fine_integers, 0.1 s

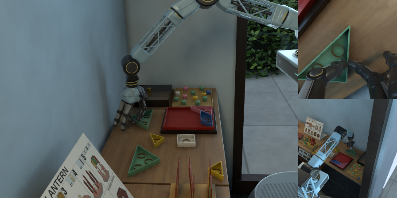R 877 -10 831, -2 -1 -100, 80 61 -2, 0, tips 0 -11 175, 30 96 176, 0 9 177, -30 104 173. Base. Camera 762 1536 1551, 3 -93 -37, -100 0 -6
87742,-972,83113,-13909,-28068,252,0,0,-1100,17495,3034,9578,17555,0,919,17704,-3034,10416,17274,0,0,0

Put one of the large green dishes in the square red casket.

87753,-969,83792,-13906,-28062,279,0,0,766,16577,3034,9448,17604,0,-1945,16082,-3034,10764,17041,7,0,1
